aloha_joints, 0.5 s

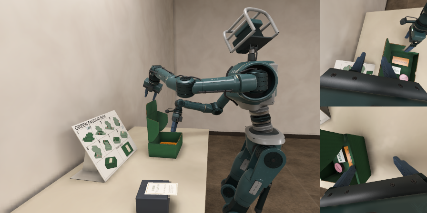R joints 29 31 -29 93 52 -85 27, 502 -188 857, 19 34 -92, 5 -94 -33, 110. L joints 86 13 -69 68 78 -69 -43, 622 -36 1126, 38 -49 -79, -90 -2 -43, 46. Torso joints 445. Base. Camera 247 1185 1266, 24 -96 -16, -97 -24 -4
[1.495, 0.234, -1.202, 1.192, 1.367, -1.201, -0.757, 0.42, 0.499, 0.535, -0.499, 1.616, 0.916, -1.482, 0.468, 1.00, 0.445, 0.000, 0.000, 0.000]

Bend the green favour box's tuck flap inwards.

[1.410, 0.289, -1.261, 1.327, 1.312, -1.111, -0.704, 0.00, 0.506, 0.518, -0.545, 1.586, 0.844, -1.483, 0.490, 1.00, 0.445, 0.000, 0.000, 0.000]
